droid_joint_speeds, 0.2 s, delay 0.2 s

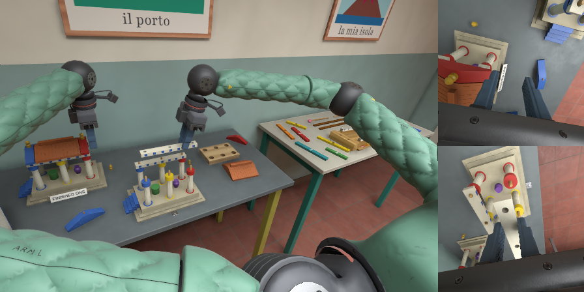R joints 100 1 -84 94 -78 81 -11, 603 341 237, -6 25 -97, -97 -26 -1, 21. L joints 127 79 -118 101 98 -97 128, 675 626 212, 0 0 -100, -96 -29 0, 36. Torso joints 469. Camera -58 411 651, 82 -23 -53, -21 -97 9

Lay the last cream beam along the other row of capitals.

[-0.07, 0.00, -0.07, 0.04, -0.09, -0.05, -0.05, 1.00, 0.00, 0.01, 0.00, 0.01, 0.00, 0.00, 0.00, 0.67, 0.000]
